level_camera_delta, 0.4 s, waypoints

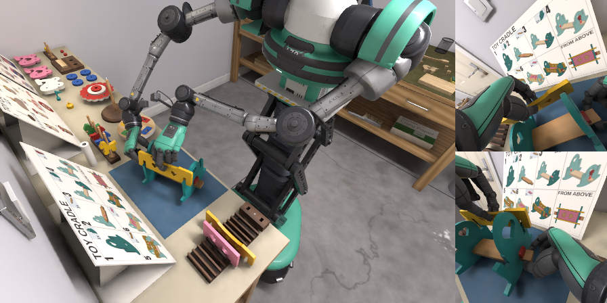R -233 702 611, 64 70 -31, -44 0 -90, 11, tips 15 29 124, 16 65 125, 7 45 62, -10 43 56, -22 42 51. L -160 613 529, -7 99 -16, 38 17 91, 5, tips 15 -37 125, 24 -56 126, 6 -57 125, -10 -43 56, -22 -42 51. Base. Camera 747, 4 72 70, 100 -6 0

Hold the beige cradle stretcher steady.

R500500500500501501489t501510497i501490497m500500500r500499500l501500500 L500512500500500500495t502488496i498506498m499505498r500500500l501501501 B500500501
